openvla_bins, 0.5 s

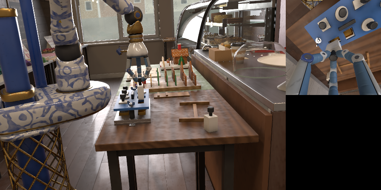R -13 -70 1103, 9 97 22, 87 -19 46, 17, tips 0 -16 146, 14 8 146, -14 8 146. Base. Camera 411, -7 -96 -27

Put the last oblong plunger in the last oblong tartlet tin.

126 132 130 127 129 129 3 128 128 128 128 128 128 128 128 128 128 128 128
